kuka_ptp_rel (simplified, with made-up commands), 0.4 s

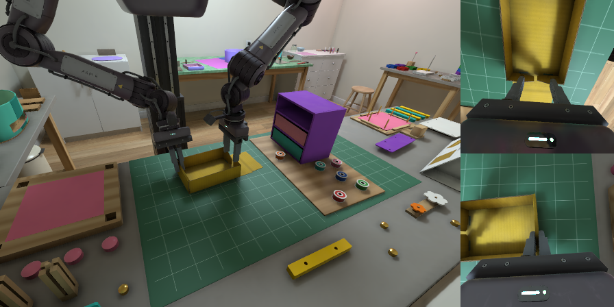R joints 4 33 -73 100 31 -57 49, 345 -84 39, 50 0 -87, 0 -100 0, 6. L joints 64 26 -111 89 -56 -23 61, 367 92 55, 0 -1 -100, -100 0 0, 53. Torso joints 917. Base. Camera 871 -225 455, -70 44 -56, 50 87 5

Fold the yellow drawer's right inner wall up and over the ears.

R: PTP_REL {A1 -0.01, A2 0.01, A3 0.03, A4 0.01, A5 -0.05, A6 0.00, A7 0.02}
R: GRIP(6.6)
L: GRIP(53.9)
